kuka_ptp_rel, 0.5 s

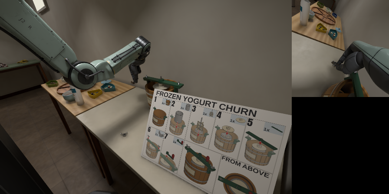R joints -24 22 83 36 -88 -64, 538 346 197, 0 5 -100, -3 100 5, 0, tips 19 47 149, 22 64 151, 8 54 76, -13 51 68. Torso joints 816. Base. Camera 303 -475 505, 30 84 -46, 92 -38 -10

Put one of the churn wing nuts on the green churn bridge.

PTP_REL {A1 2.32, A2 16.76, A3 -21.60, A4 4.71, A5 -2.47, A6 -11.68}
